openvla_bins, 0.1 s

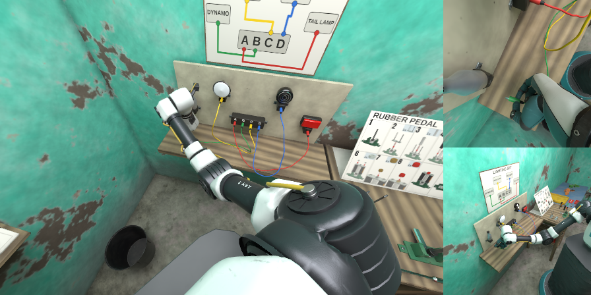R -183 -121 809, -60 2 80, 67 56 49, 1, tips 18 34 106, 19 56 108, 7 45 63, -10 43 56, -22 42 51. Base. Head -41 48. Camera 639, 3 -64 -76

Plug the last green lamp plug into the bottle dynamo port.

133 123 131 128 129 130 0 128 127 129 128 129 128 128 128 128 128 128 128 128 128 128 128 128 128 128 128
